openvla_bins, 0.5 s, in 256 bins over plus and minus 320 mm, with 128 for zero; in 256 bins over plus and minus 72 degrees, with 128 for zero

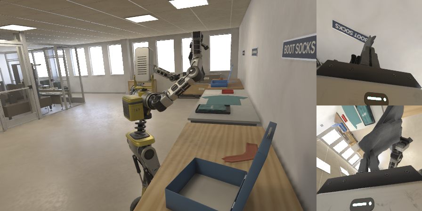R 294 -408 1488, 15 33 93, -38 89 -25, 7. L 313 -232 1569, 86 7 -50, 50 -6 86, 3. Base. Camera 1513, -6 -97 -24

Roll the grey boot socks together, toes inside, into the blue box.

125 138 127 127 130 125 14 128 131 133 84 124 153 0 128 128 128
